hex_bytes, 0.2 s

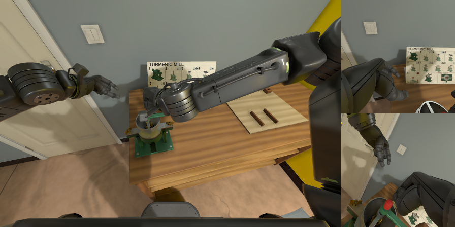R -88 308 301, -35 92 19, -39 -33 86, 0, tips 19 38 69, 15 40 104, 5 37 62, -8 34 56, -19 33 50. L -201 278 347, 61 76 22, 34 0 -94, 24, tips 13 -14 105, 12 -64 106, 5 -36 62, -8 -34 55, -18 -34 49. Base. Head 0 49. Camera 599, 0 76 66, 100 0 0

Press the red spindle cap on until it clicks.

7DF7D8870800800800FE4800800800800800800800800800800800800800800800800800800800800800B36800800800800800800800800800800800800800800800800800800800800
